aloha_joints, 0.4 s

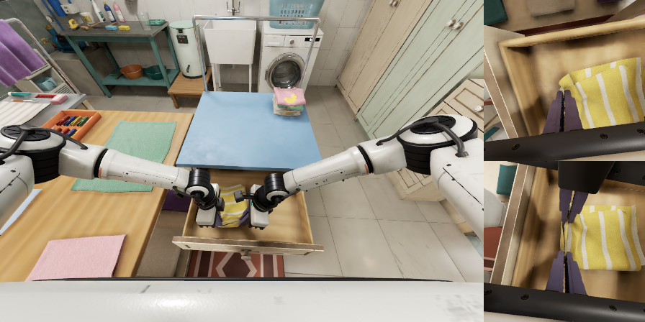R joints 79 20 -125 101 -107 35 1, 340 -3 713, -5 34 -94, 100 -4 -7, 5. L joints 77 27 -120 104 -107 54 171, 339 88 711, -7 -10 -99, 100 -5 -7, 4. Torso joints 376. Base. Head 0 52. Camera 145 0 1338, 61 0 -79, 0 -100 0
[1.341, 0.475, -2.090, 1.818, -1.874, 0.944, 2.981, 0.03, 1.385, 0.351, -2.189, 1.770, -1.861, 0.610, 0.016, 0.04, 0.376, 0.000, 0.000, 0.000, 0.001, 0.909]

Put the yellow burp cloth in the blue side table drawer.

[1.260, 0.502, -2.026, 1.823, -1.940, 0.992, 2.980, 0.00, 1.360, 0.346, -2.197, 1.771, -1.913, 0.604, 0.055, 0.05, 0.376, 0.000, 0.000, 0.000, 0.001, 0.909]
